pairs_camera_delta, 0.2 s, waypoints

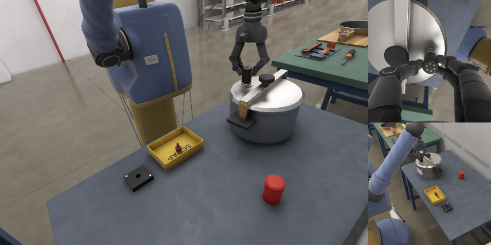R 249 -206 792, 10 80 60, -78 -31 54, 25, tips 0 -24 175, 15 23 177, -15 23 177. Base. Camera 1322, -10 -80 -59

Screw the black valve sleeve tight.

position x=-1 y=+1 z=+1 rotation rx=+4.3 ry=+36.9 rz=+27.7 grip=-14 thumb thumb_x=+0 thumb_y=+35 thumb_z=-17 index index_x=+0 index_y=-26 index_z=-11 middle middle_x=+0 middle_y=-25 middle_z=-11 | base forward=+0 left=+0 turn_left=+0.0
